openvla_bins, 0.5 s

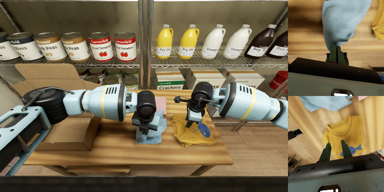R 231 138 586, 0 72 70, 24 -68 70, 33. L 8 175 543, 0 72 70, 96 20 -20, 2. Base. Head 0 44. Camera 1438, 0 -72 -69

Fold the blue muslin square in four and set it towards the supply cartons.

118 136 125 129 121 121 76 104 128 127 128 79 80 8 128 128 128 128 128
